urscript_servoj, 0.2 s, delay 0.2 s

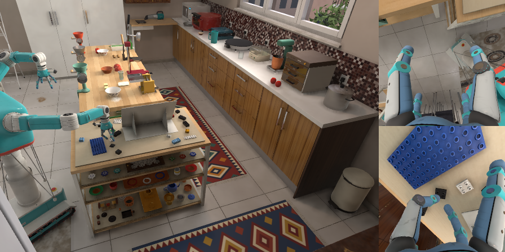R joints 77 83 -82 87 -89 82 -143, 501 -509 78, -6 -17 -98, 96 -27 -1, 16, tips 0 -14 123, 97 0 108, 0 15 123, -96 0 108. L joints 122 50 -80 93 -58 96 -19, 448 118 322, -1 1 -100, 0 -100 -1, 126, tips 0 73 123, 73 0 123, 0 -73 123, -73 0 123. Torso joints 342. Base. Camera -358 -1829 1202, 68 48 -56, 60 -80 4
servoj([1.3514, 1.4418, -1.4267, 1.5117, -1.5464, 1.4274, -2.5011]) # right
rq_move(224) # right
set_thumb([0.000, -0.014, 0.123]) # right
set_index([0.097, 0.000, 0.108]) # right
set_middle([0.000, 0.015, 0.123]) # right
set_ring([-0.096, 0.000, 0.108]) # right
servoj([2.1263, 0.8720, -1.4012, 1.6289, -1.0174, 1.6824, -0.3378]) # left
rq_move(0) # left
set_thumb([0.000, 0.073, 0.123]) # left
set_index([0.073, 0.000, 0.123]) # left
set_middle([0.000, -0.073, 0.123]) # left
set_ring([-0.073, 0.000, 0.123]) # left
set_torso([0.342])
set_base([0.000, 0.000, 0.0000])

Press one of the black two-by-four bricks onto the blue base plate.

servoj([1.3551, 1.4651, -1.4245, 1.5494, -1.5491, 1.4277, -2.4828]) # right
rq_move(223) # right
set_thumb([0.000, -0.015, 0.122]) # right
set_ring([-0.097, 0.000, 0.108]) # right
servoj([2.1341, 0.8899, -1.3942, 1.6581, -1.0115, 1.6790, -0.3233]) # left
set_base([-0.002, -0.003, 0.1655])
